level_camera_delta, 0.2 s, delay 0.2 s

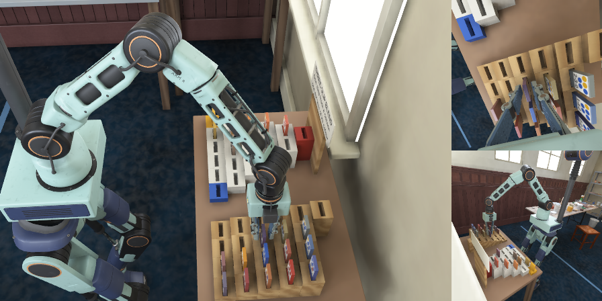R 103 1059 591, 0 100 0, 100 0 6, 26. Base. Camera 1153, 0 78 63, 100 0 0

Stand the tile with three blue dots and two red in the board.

R500500500500500500475 B500500500
